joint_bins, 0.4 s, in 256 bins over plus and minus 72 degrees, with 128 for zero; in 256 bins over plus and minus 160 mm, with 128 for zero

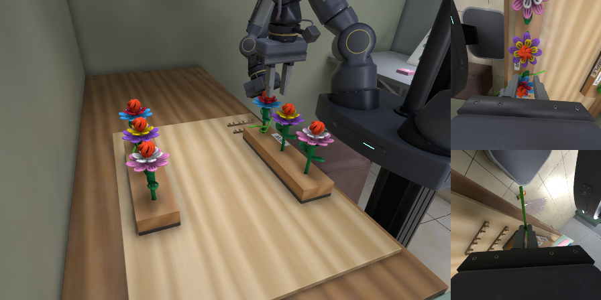R joints 29 29 6 121 18 42 -83, 336 -194 63, -7 62 -78, -69 53 49, 5. L joints -30 41 14 89 -25 68 -34, 418 -51 197, -1 0 -100, 100 3 -1, 30. Torso joints 509. Base. Camera 780 517 432, -32 -79 -53, -93 36 2

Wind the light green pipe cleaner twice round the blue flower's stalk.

128 128 128 129 128 127 128 1 119 141 109 108 138 132 190 69 128 128 128 128
